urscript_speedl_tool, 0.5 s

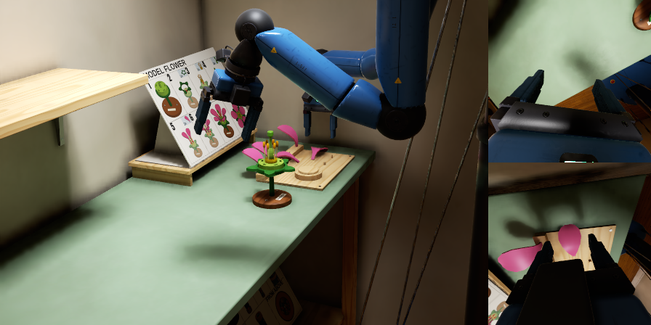R 214 602 1925, -1 100 -2, 92 0 -38, 70. L -59 387 1278, -32 94 11, 91 28 30, 94. Base. Camera 665, -1 34 94, 100 4 0

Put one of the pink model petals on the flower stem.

speedl(in_tool([0.001, -0.001, 0.010, 0.00, 0.00, 0.00]), a=5) # right
rq_move(64) # right
speedl(in_tool([0.000, 0.000, 0.000, 0.00, 0.00, 0.00]), a=5) # left
rq_move(0) # left
set_base([0.000, 0.000, 0.000])
